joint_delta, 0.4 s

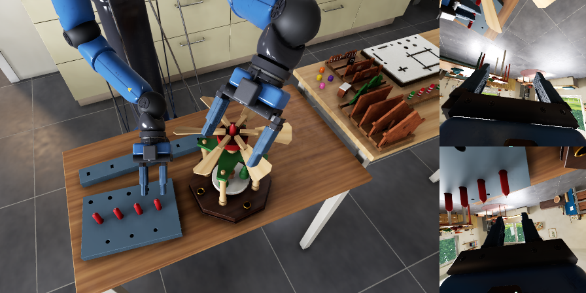R joints 3 -20 102 -51 -47 66, 431 -363 849, 58 -60 -55, 72 70 -1, 38. L joints -33 54 52 34 -82 -54, 609 -273 1110, 0 -66 -75, 100 0 0, 94. Torso joints 743. Base. Camera 806 -520 1512, -41 45 -79, 75 66 -1

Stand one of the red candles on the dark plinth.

R319530434339253780500 L500499502500499501500 B500500500
